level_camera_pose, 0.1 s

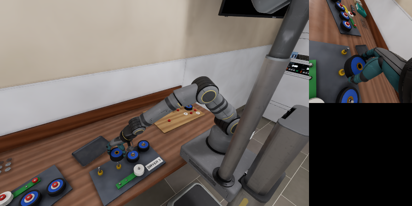R -171 597 494, 0 100 0, -98 0 18, 66, tips 14 3 105, 18 81 106, 3 81 106. Base. Camera 1540, 1 51 86, 100 -3 0
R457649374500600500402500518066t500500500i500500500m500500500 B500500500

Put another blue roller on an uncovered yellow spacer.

R456652372500600500401500517051t500516500i499491501m500495500
